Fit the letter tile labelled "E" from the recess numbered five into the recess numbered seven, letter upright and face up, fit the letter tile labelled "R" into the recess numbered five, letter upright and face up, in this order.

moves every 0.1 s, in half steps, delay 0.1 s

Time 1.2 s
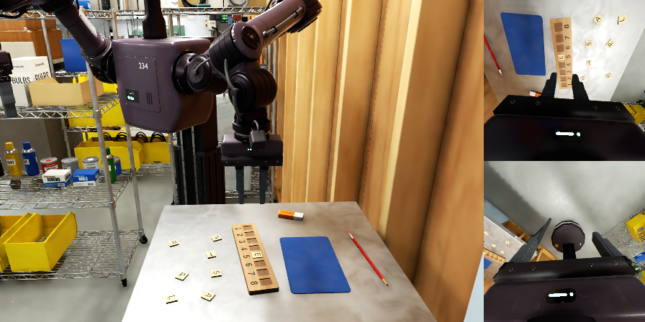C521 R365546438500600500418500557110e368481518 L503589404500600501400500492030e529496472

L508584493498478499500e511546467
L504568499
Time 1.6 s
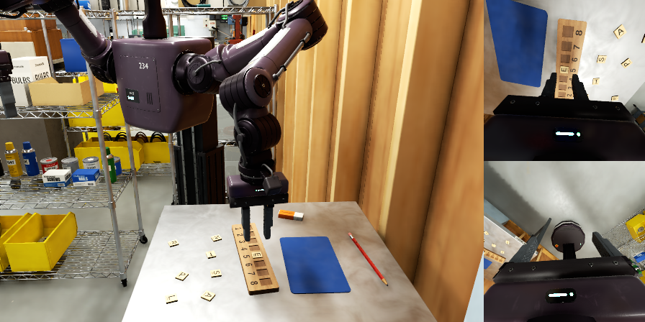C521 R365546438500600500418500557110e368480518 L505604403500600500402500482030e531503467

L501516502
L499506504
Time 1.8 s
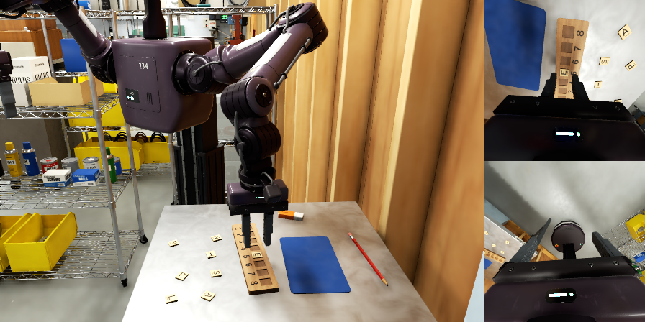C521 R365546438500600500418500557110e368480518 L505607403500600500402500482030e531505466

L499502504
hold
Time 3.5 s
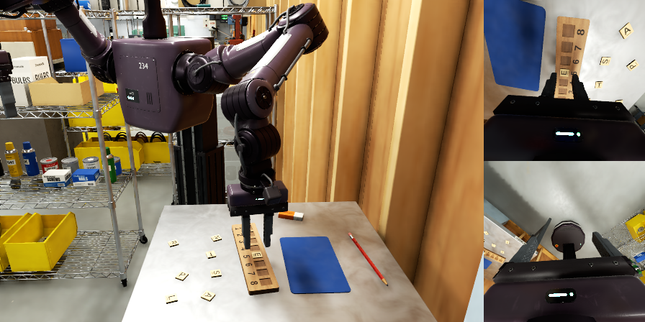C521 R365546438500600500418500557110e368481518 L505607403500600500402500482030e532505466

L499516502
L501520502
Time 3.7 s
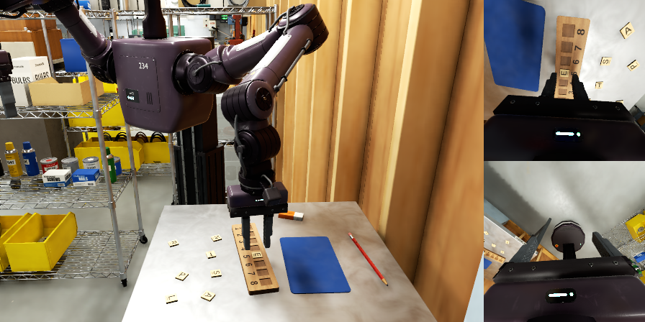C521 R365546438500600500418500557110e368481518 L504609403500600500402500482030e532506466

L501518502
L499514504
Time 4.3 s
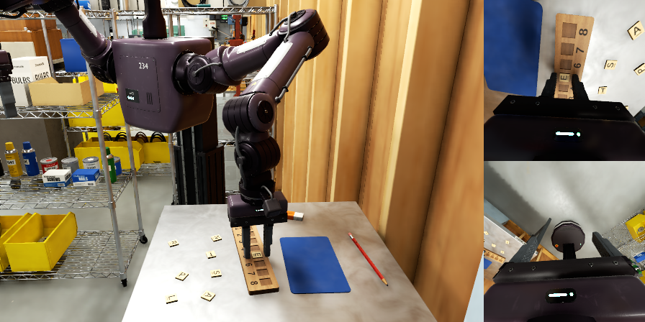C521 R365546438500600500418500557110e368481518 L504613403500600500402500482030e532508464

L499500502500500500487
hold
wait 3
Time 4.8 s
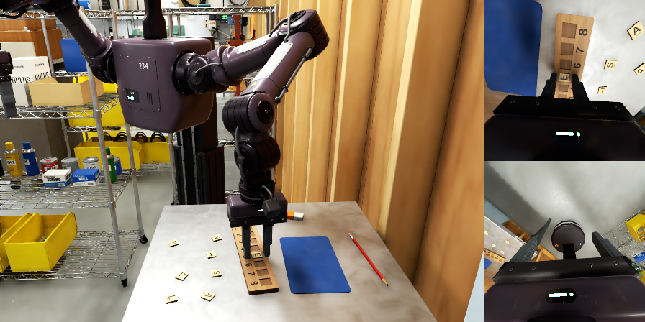C521 R365546438500600500418500557110e368481518 L504613403500600500402500482019e532509464

hold
hold
L501500504500500500496
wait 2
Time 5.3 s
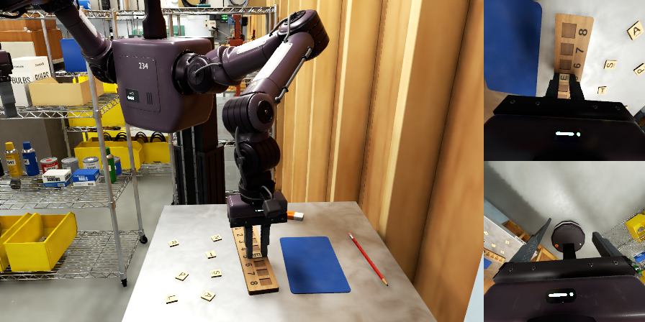C521 R365546438500600500418500557110e368481518 L504613403500600500402500482019e532509464

L501494504
L502488499
L505482482
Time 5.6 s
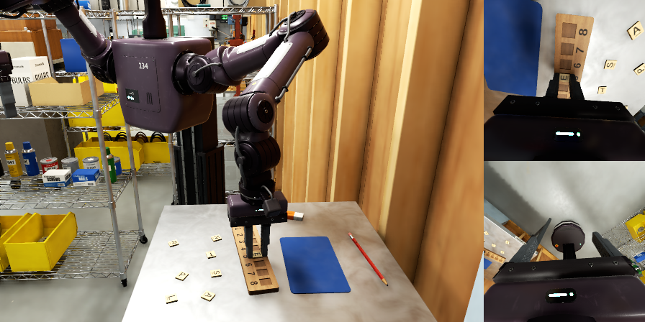C521 R365546438500600500418500557110e368481518 L505613403500600500402500482019e532508464

L507482462
L507490454e486522467
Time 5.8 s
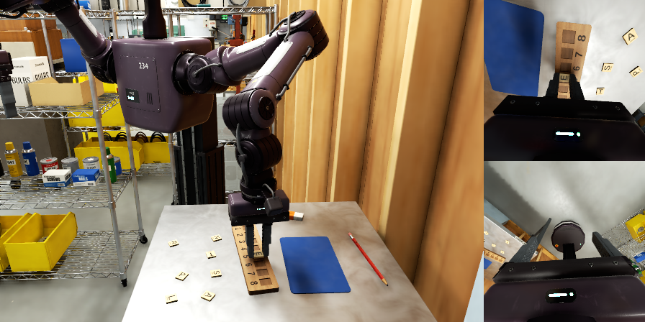C521 R365546438500600500418500557110e368481518 L505611400500600500402500482019e532509464

L507498454
L507502467
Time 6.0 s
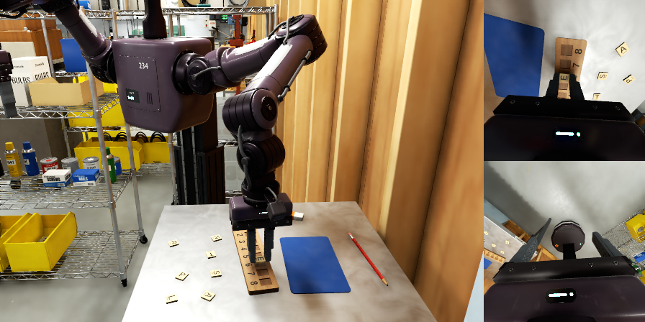C521 R365546438500600500418500557110e368481518 L506610394500600500402500482019e530511460

L505504482
L503502495
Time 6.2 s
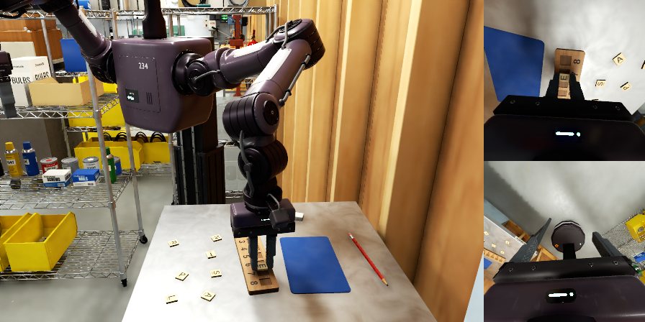C521 R365546438500600501418500557110e368480518 L507611390500600500402500482019e528513457

hold
L499498504
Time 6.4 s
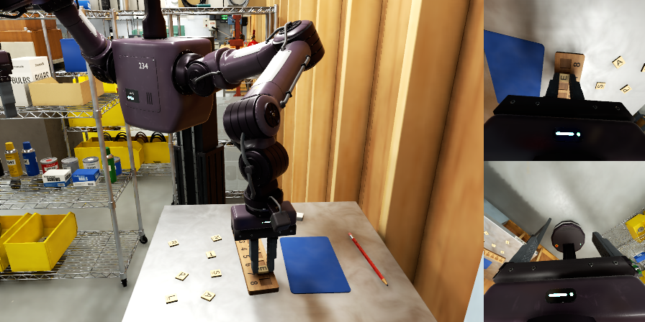C521 R365546438500600500418500557110e368480518 L507611390500600500402500482019e528514456

hold
hold
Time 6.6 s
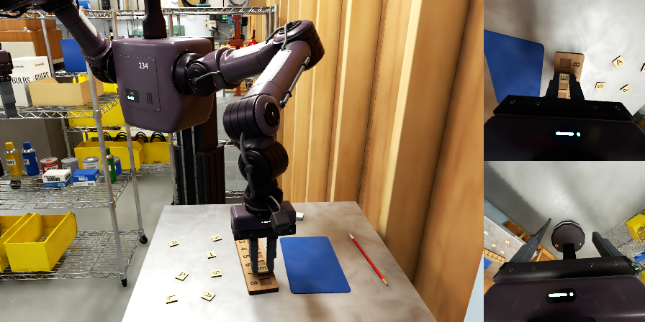C521 R365546438500600500418500557110e368480518 L507611390500600500402500482019e528514456

hold
hold
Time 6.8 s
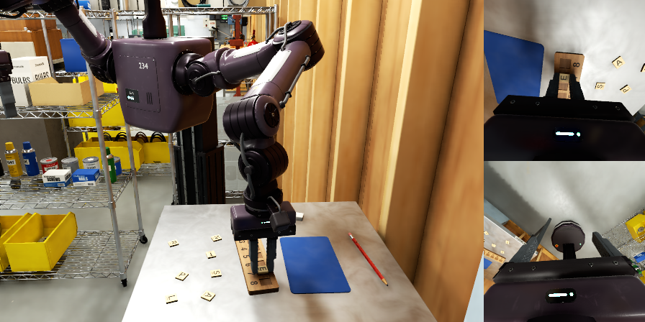C521 R365546438500600500418500557110e368480518 L507612390500600500402500482019e528514456

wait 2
L502496506
hold
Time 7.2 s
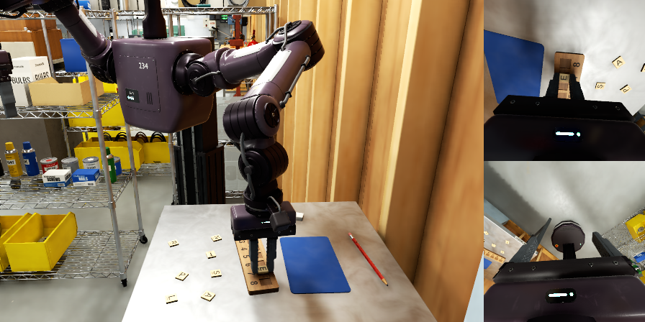C521 R365546438500600500418500557110e368480518 L507611390500600500402500482019e528514456

L500498506
L500498506
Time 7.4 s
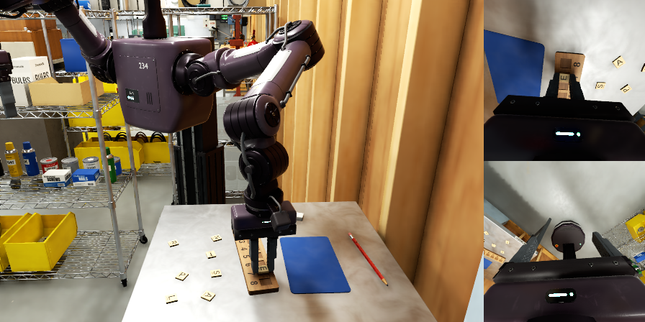C521 R365546438500600500418500557110e368480518 L507611390500600500402500482019e528514456

hold
hold
hold
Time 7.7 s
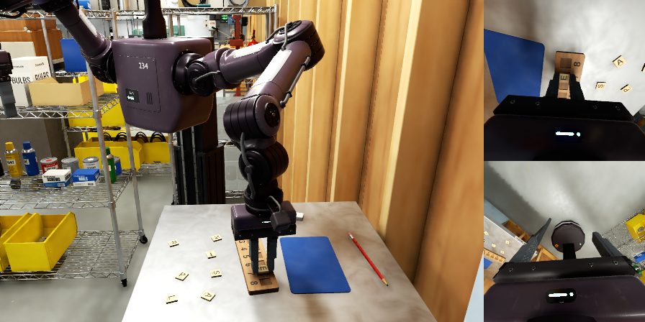C521 R365546438500600500418500557110e368480518 L507611390500600500402500482019e528514457

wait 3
L501500504
L501502504
L499502504
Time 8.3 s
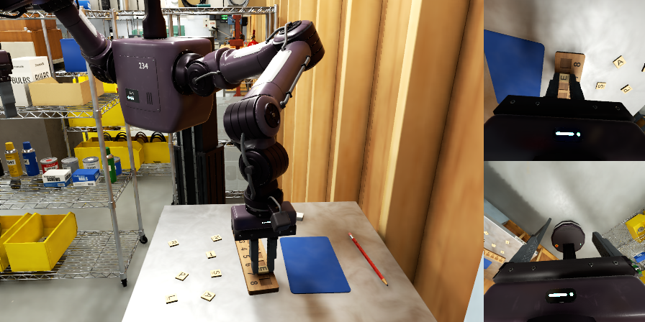C521 R365546438500600500418500557110e368480518 L507612390500600500402500482019e528514456

L499504504
hold
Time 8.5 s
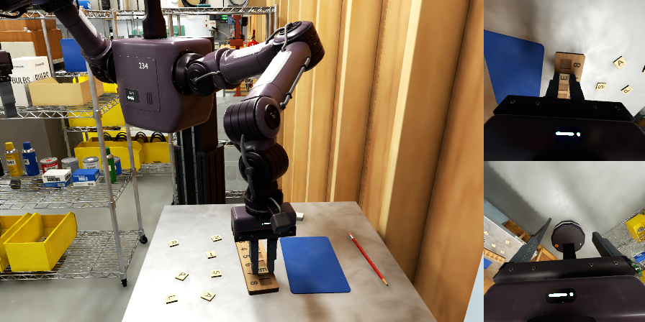C521 R365546438500600500418500557110e368480518 L507613390500600500402500482019e528514456

L501502504
hold
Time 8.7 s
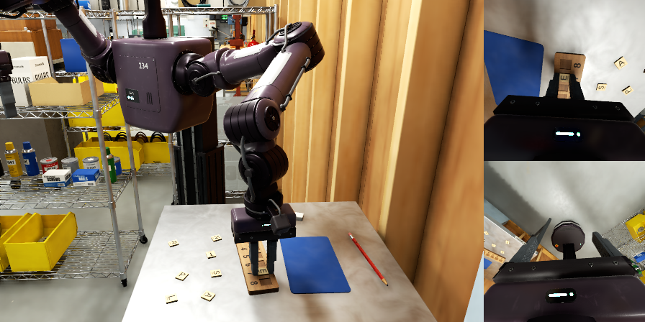C521 R365546438500600500418500557110e368480518 L507613390500600500402500482019e528515456

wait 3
L500496506500500500510
L500496506500500500506
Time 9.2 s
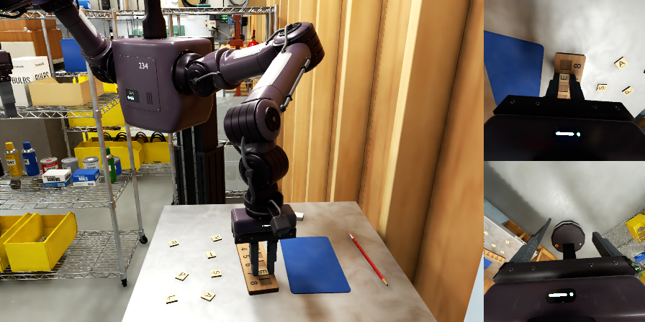C521 R365546438500600500418500557110e368480518 L507613390500600500402500482019e528515456

hold
hold
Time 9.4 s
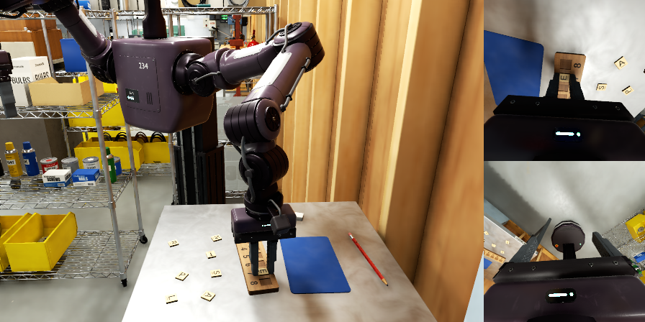C521 R365546438500600500418500557110e368480518 L507613390500600500402500482029e528515456

hold
hold
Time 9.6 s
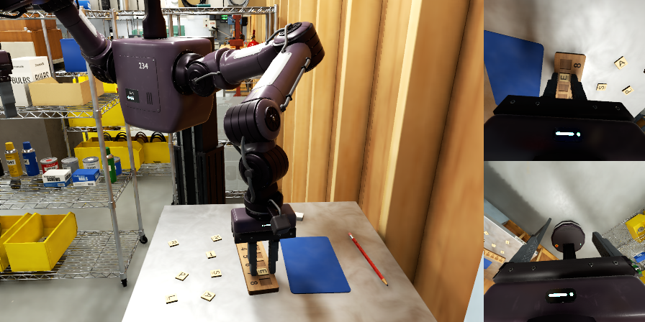C521 R365546438500600500418500557110e368480518 L507613390500600500402500482025e528515456

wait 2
L492484509
L480470517500504500503
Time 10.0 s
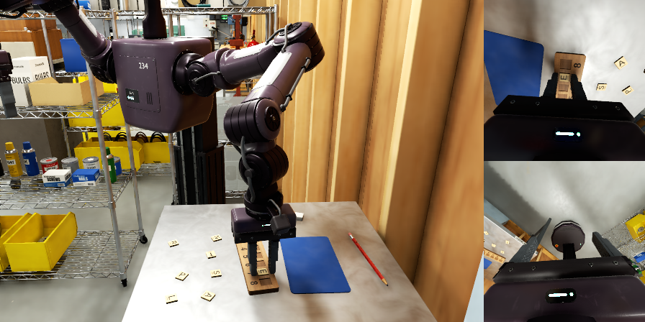C521 R365546438500600500418500557110e368480518 L507613390500600500402500482025e528515456

L459470529500520500500
L439478539498538501500
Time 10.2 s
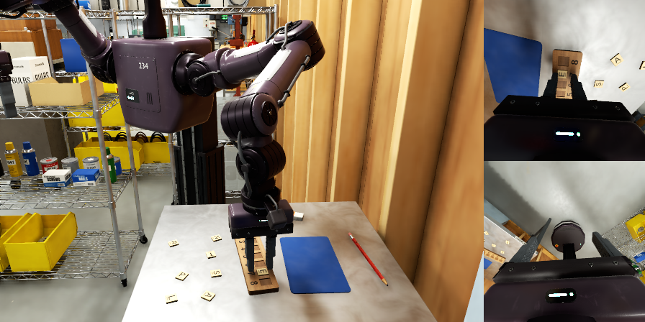C521 R365546438500600500418500557110e368480518 L505610391500600500401500484025e529513457

L429484542498552501500
L427490543500562500500
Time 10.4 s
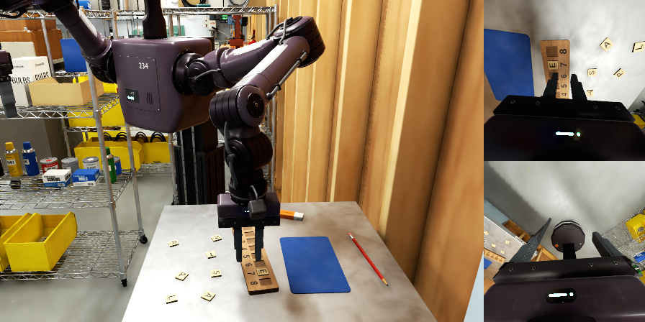C521 R365546438500600500418500557110e368480518 L498608395500600500400500497027e529511458

L431496542502566499500e480478489
L435498541500568500500
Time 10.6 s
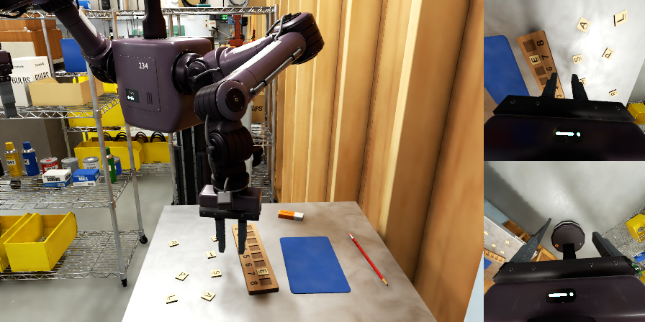C521 R365546438500600500418500557110e368481518 L488607400500600500404500527028e527508458

L436496538500568500500
L434496539500566500500
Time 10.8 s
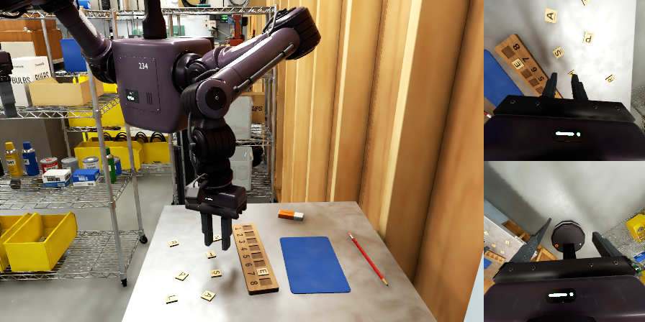C521 R365546438500600500418500557110e368481518 L481607404500600500414500552028e524506457

L429500542500564500500
L426502545500562500500
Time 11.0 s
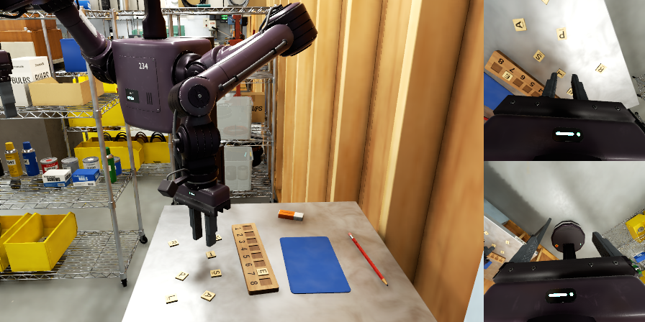C521 R365546438500600500418500557110e368481518 L474607409500600499430501571028e521504455

L433504541501548502500
L447504533501530502500
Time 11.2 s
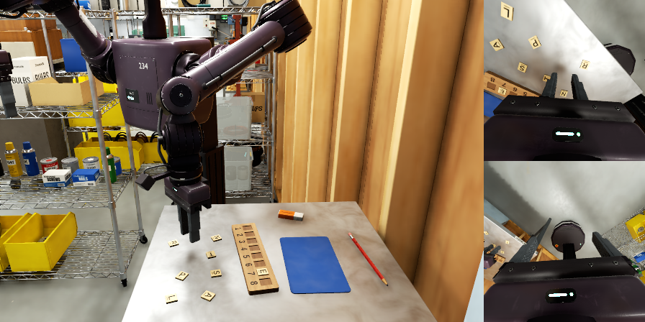C521 R365546438500600500418500557110e368481518 L467607412501600499444501583028e519503454

L467506521500514500500
L481508514
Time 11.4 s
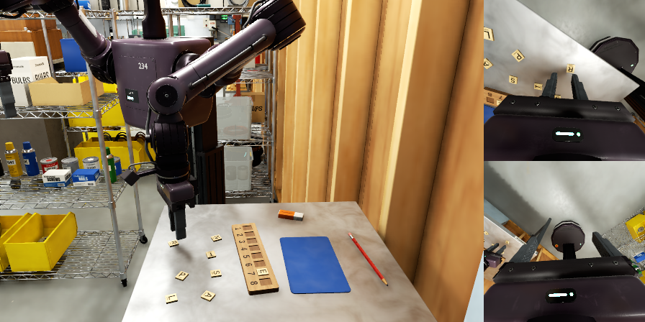C521 R365546438500600500418500557110e368481518 L461608416500600500455500589028e516501452

L492506507
L497502503
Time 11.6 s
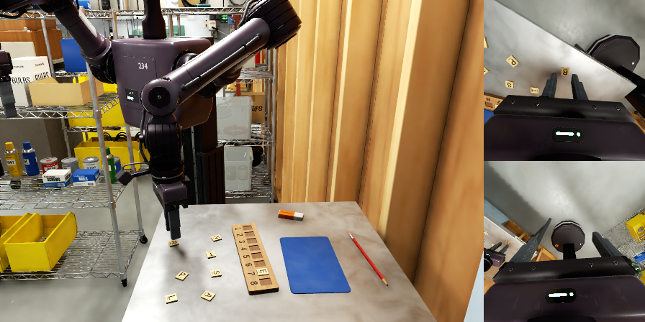C521 R365546438500600500418500557110e368481518 L459609417501600500457501590028e514501450

hold
hold
